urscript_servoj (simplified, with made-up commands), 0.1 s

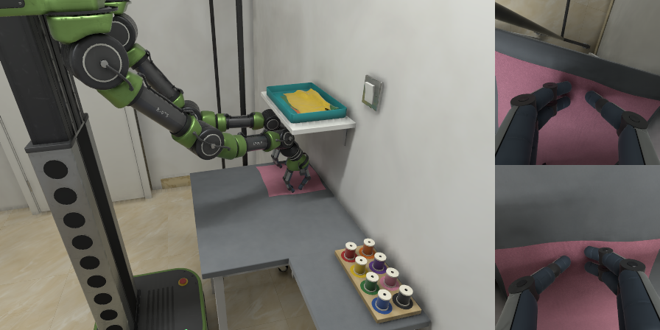R joints -26 36 43 -23 -45 -143, 675 31 17, -1 0 -100, -100 0 1, 18, tips 0 -18 146, 12 18 147, -12 16 146. L joints 0 25 61 -8 -49 -167, 681 234 17, -3 0 -100, 99 17 -3, 19, tips 0 19 145, 12 -17 147, -12 -16 147. Torso joints 658. Base. Camera 263 -1042 777, 17 85 -50, 98 -21 -3
right: servoj([-0.4475, 0.6329, 0.7497, -0.4017, -0.7864, -2.4906])
right: rq_move(218)
right: set_thumb([0.000, -0.018, 0.146])
right: set_index([0.012, 0.018, 0.147])
right: set_middle([-0.012, 0.016, 0.146])
left: servoj([0.0030, 0.4450, 1.0671, -0.1387, -0.8497, -2.9193])
left: rq_move(217)
left: set_thumb([0.000, 0.019, 0.145])
left: set_index([0.012, -0.017, 0.147])
left: set_middle([-0.012, -0.016, 0.147])
set_torso([0.658])
set_base([0.000, 0.000, 0.0000])

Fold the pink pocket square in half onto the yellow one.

right: servoj([-0.4459, 0.6445, 0.7206, -0.4075, -0.7698, -2.4828])
right: rq_move(247)
right: set_thumb([0.000, -0.008, 0.142])
right: set_index([0.012, 0.009, 0.144])
right: set_middle([-0.012, 0.008, 0.144])
left: servoj([0.0016, 0.4448, 1.0577, -0.1430, -0.8329, -2.9142])
left: rq_move(249)
left: set_thumb([0.000, 0.008, 0.141])
left: set_index([0.012, -0.007, 0.144])
left: set_middle([-0.012, -0.008, 0.143])
set_base([0.000, 0.000, 0.0001])
